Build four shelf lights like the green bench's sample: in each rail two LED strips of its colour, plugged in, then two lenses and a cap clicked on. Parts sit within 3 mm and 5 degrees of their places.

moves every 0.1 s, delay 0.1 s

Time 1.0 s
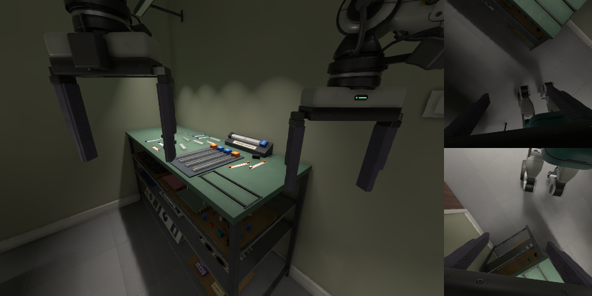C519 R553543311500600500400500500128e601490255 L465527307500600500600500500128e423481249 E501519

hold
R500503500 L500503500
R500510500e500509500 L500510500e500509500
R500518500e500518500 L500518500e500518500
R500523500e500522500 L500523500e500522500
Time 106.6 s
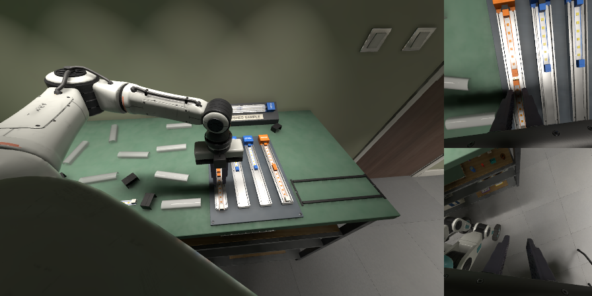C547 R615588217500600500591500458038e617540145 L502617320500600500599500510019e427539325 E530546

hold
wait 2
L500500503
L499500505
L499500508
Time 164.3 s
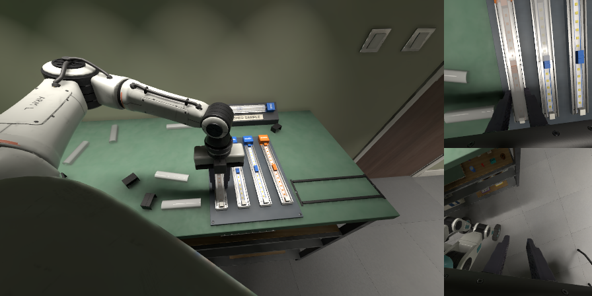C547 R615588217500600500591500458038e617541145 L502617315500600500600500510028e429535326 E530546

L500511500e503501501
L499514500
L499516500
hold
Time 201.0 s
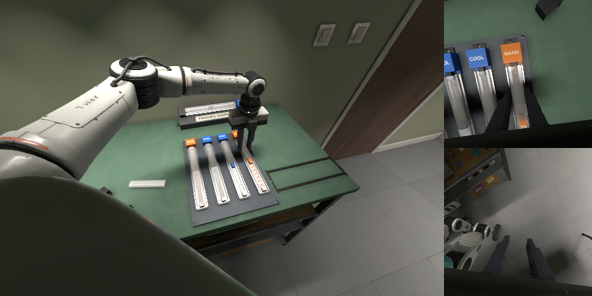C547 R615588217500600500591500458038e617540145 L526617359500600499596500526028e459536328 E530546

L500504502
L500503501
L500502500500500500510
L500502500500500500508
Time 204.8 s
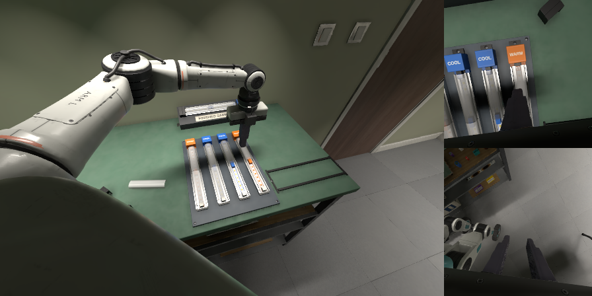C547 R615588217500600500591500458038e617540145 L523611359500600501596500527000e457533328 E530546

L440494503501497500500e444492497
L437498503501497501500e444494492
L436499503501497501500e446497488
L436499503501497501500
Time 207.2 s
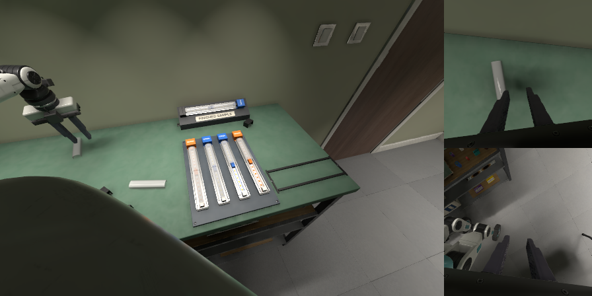C547 R615588217500600500591500458038e617540145 L357610364492599514586500551038e379539281 E530546

L473506503
L484504502501499501500
L493502501
hold
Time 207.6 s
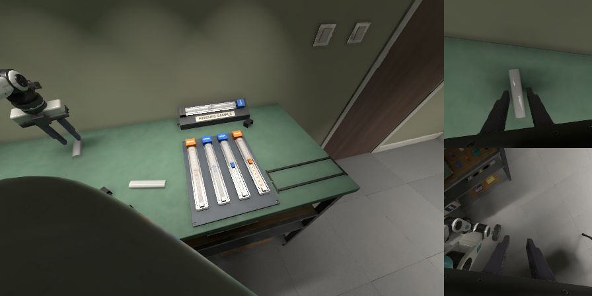C547 R615588217500600500591500458038e617540145 L346613365491599515585500552038e381538286 E530546

hold
hold
L499504501
L497509501
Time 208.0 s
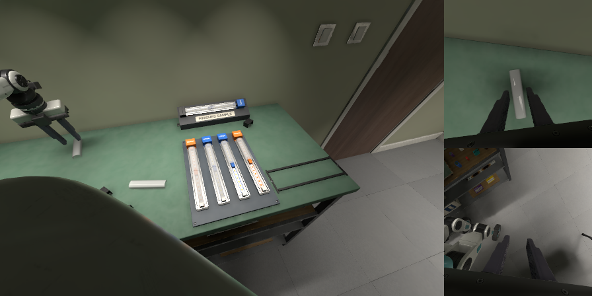C547 R615588217500600500591500458038e617540145 L346613365491598515585500552038e381538286 E530546

L497514501
L499515501
L500511501
L500507500
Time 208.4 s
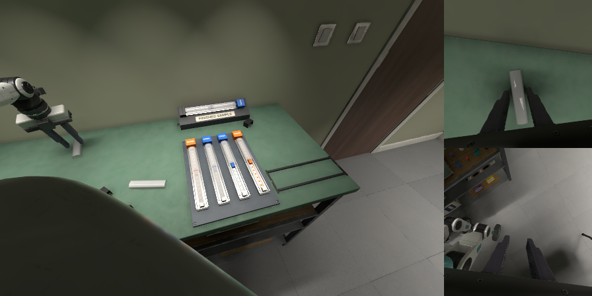C547 R615588217500600500591500458038e617540145 L345619365491598515585500552038e382537288 E530546

L500505500
L500504500
hold
hold
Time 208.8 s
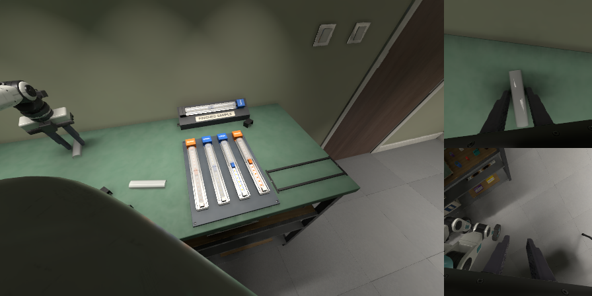C547 R615588217500600500591500458038e617540145 L345621366491598515585500552038e382537289 E530546

L500500500500500500462
hold
hold
hold
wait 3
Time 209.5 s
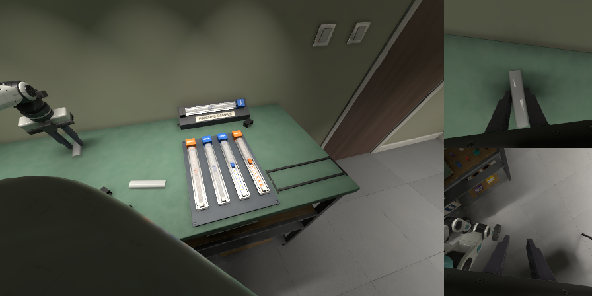C547 R615588217500600500591500458038e617540145 L345621366491598515585500552028e382537289 E530546

hold
L500492500
L503483499
L512475497500501500500
L523470494
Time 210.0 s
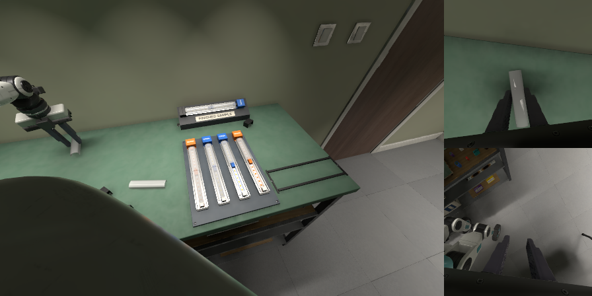C547 R615588217500600500591500458038e617540145 L346616365491598515585500552028e382537288 E530546

L538475491500502500500e489507475
L550484488e490507476
L558493486499503499500e493505479
L560499484499503499500e495503485
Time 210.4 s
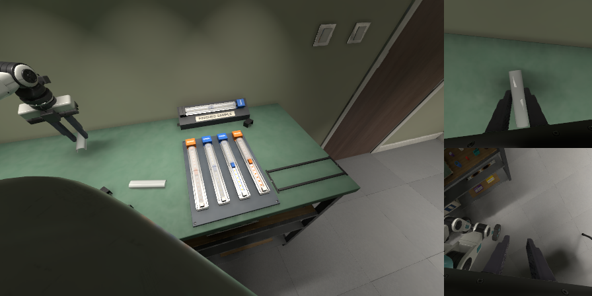C547 R615588217500600500591500458038e617540145 L364606361490598516587501550028e377539277 E530546

L561501485499503499500e497501490
L561502485499503499500e499501496
L561502485499503499500e501500503
L561502485499503498500e502500506
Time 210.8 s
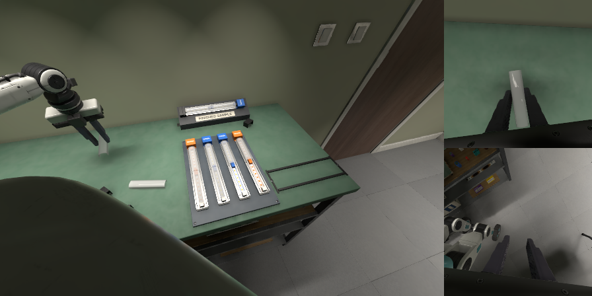C547 R615588217500600500591500458038e617540145 L390606355490598517589501546028e375541272 E530546

L562502484498503498500
L562502485499503499500
L561502485499503499500
L561501485499503499500
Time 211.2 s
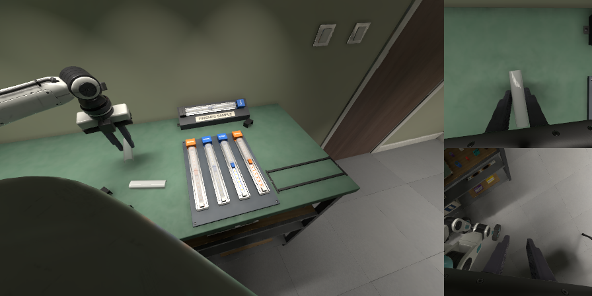C547 R615588217500600500591500458038e617540145 L417606349492598517591501542028e377539276 E530546

L561500485499503499500
L560501485499503499500
L560501485499503499500
L560501485500503499500
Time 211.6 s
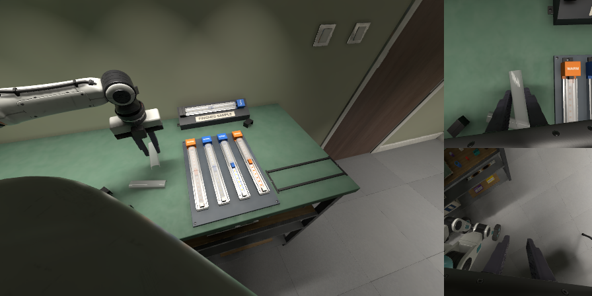C547 R615588217500600500591500458038e617540145 L443606343493598516592501538028e383536290 E530546

Re500500499 L560500486500503499500e535490541
L560500486500503499500e542487541
L559499486500503500500e545490539
L559500485499503500500e551494536
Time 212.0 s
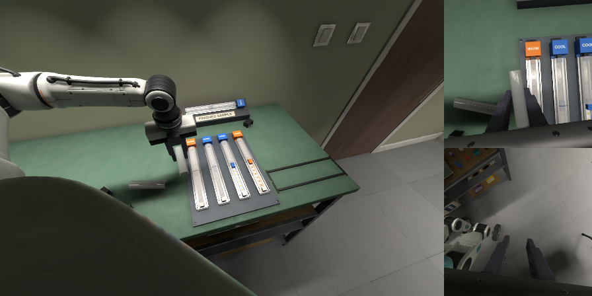C547 R615588217500600500591500458038e617540145 L470606337493598517594501534028e398531309 E530546

L560502486499503499500e553493531
L560503486500503499500
L559505486500503499500
L557507486500503499500
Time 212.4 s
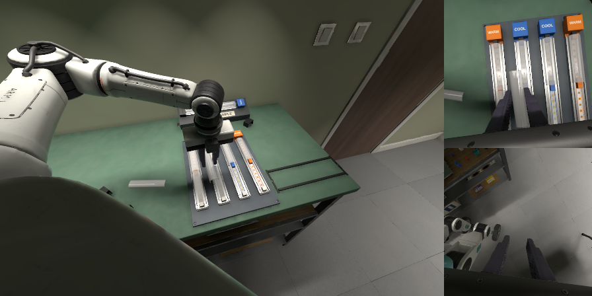C547 R615588217500600500591500458038e617540145 L496607331494598516595501530028e423528323 E530546

L549508488500503499500
L539508491
L525506494e524502502
L514504497500501499500e515498500
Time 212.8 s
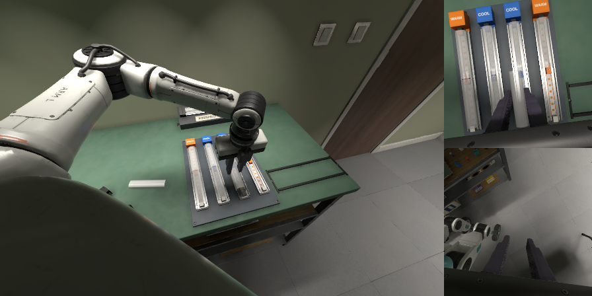C547 R615588217500600500591500458038e617540145 L516610326494599516596501527028e445530328 E530546

L506502499e505500500
Le501501500
hold
hold
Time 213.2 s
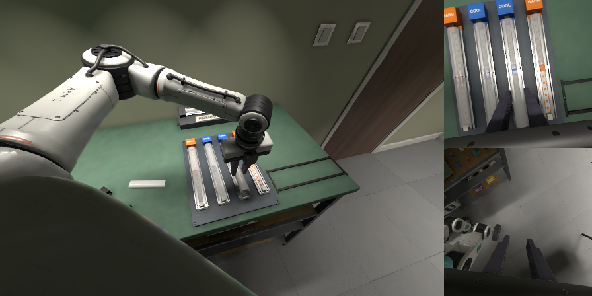C547 R615588217500600500591500458038e617540145 L518611325495599516596500526028e449530328 E530546

L500504501
L500509501
L499510501
L500509500
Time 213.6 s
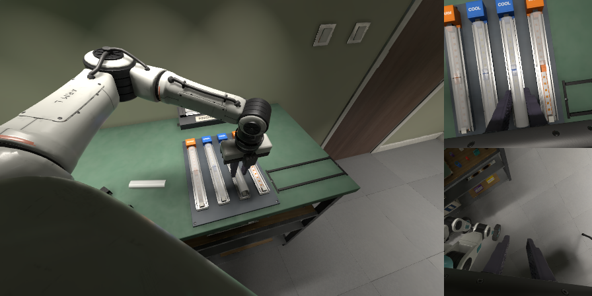C547 R615588217500600500591500458038e617540145 L518614326495599516596500526028e449531328 E530546

L500507500
L500504500501500500500
L498503500
L497503500
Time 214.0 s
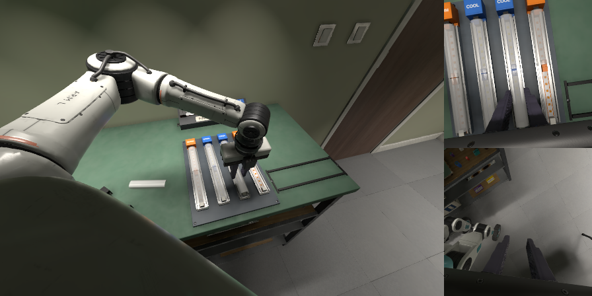C547 R615588217500600500591500458038e617540145 L518616326495598517596500526028e449533329 E530546

L496503500
L495503500
L498503503
L499503505
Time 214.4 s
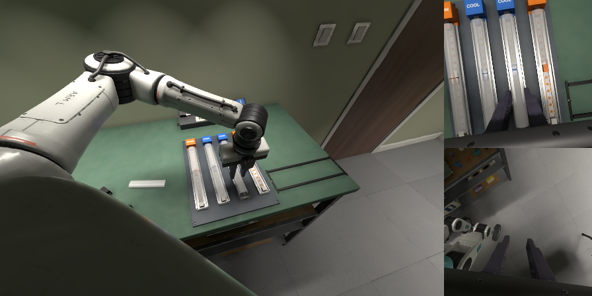C547 R615588217500600500591500458038e617540145 L517616326496598517596499526028e448533328 E530546

L499503502
L499504502
L499503501
L500502500500500500510
L500502500500500500508
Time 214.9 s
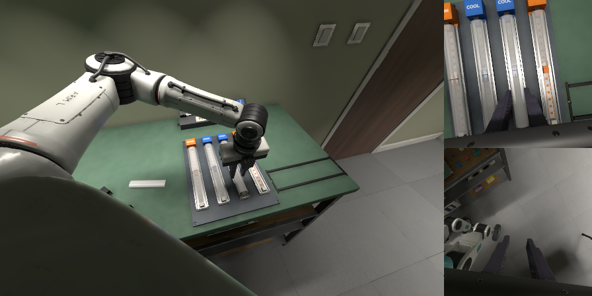C547 R615588217500600500591500458038e617540145 L517616326496598517596500526028e448533329 E530546

hold
hold
hold
L500500500
L500498500
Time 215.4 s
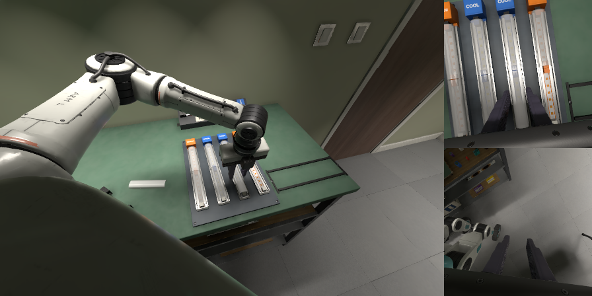C547 R615588217500600500591500458038e617540145 L517617326496598517596500526036e448533328 E530546

L500490500
L500484500
L500488500
hold
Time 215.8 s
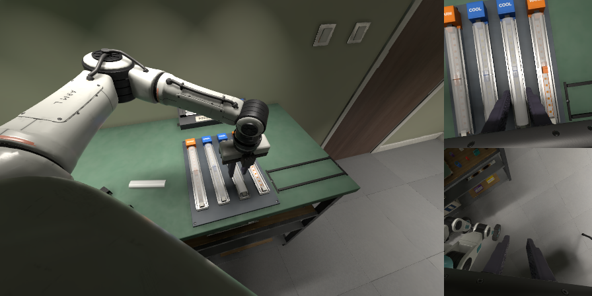C547 R615588217500600500591500458038e617540145 L517613326496598517596500526036e448532328 E530546

hold
L500501500500500501464
hold
L500500499
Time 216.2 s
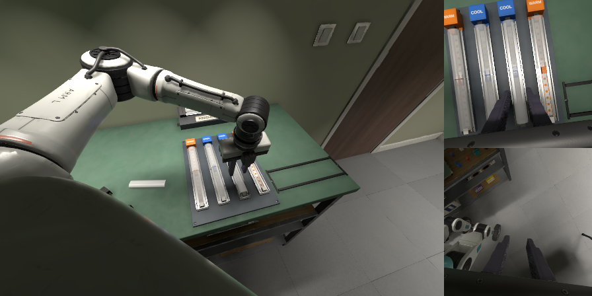C547 R615588217500600500591500458038e617540145 L517612326495598517596500526036e448531328 E530546

hold
hold
hold
hold
L500502500
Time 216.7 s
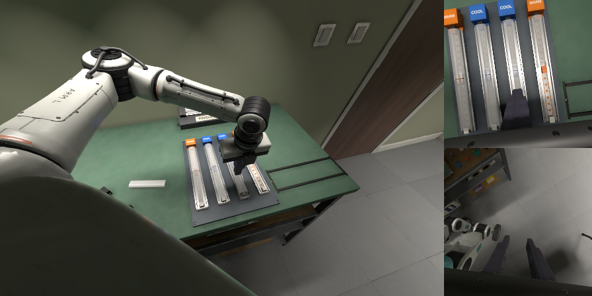C547 R615588217500600500591500458038e617540145 L517612326495598517596500526000e448531328 E530546

L500504500
L500505500
L500505501
L500506501
